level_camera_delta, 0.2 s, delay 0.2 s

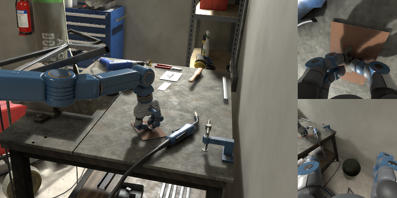R -273 331 442, 86 42 29, 32 1 -95, 115, tips 0 -72 116, 15 70 117, -15 70 117. L 32 601 1105, 17 98 11, -80 20 -57, 10, tips 0 17 107, 15 -15 109, -15 -15 109. Camera 624, 2 40 91, 100 -5 0

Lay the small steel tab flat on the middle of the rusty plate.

L493482485500500500516t500508501i500492501m500492500
